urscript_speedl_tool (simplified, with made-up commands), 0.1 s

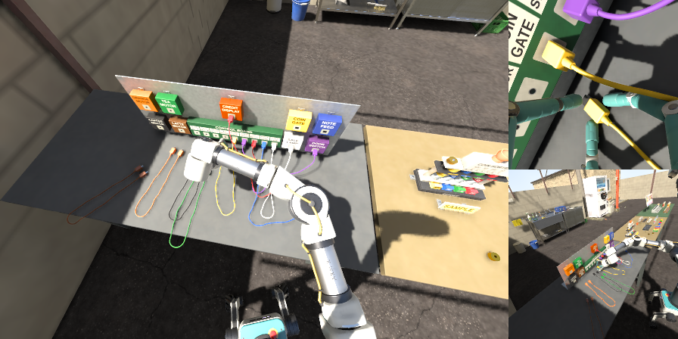R -135 737 483, 17 71 69, -16 71 -69, 29, tips 0 -21 200, 18 9 199, -18 9 199. Base. Camera 753, 0 89 46, 100 0 0

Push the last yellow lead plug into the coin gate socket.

speedl(in_tool([0.000, 0.000, 0.000, 0.00, 0.00, 0.00]), a=5)
rq_move(224)
set_thumb([0.000, 0.025, 0.000])
set_index([-0.021, -0.015, 0.000])
set_middle([0.025, -0.020, 0.004])
set_base([0.000, 0.000, 0.00])
